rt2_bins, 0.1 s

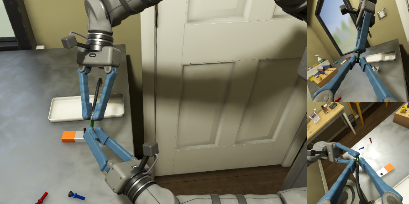R 646 -304 157, 44 53 -72, 58 -78 -23, 10. L 663 -271 127, 14 -99 8, -78 -16 -60, 12. Camera 791 199 671, -39 -62 -68, -85 53 0

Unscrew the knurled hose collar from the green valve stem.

0 128 128 128 117 115 146 240 128 128 128 128 128 128 255
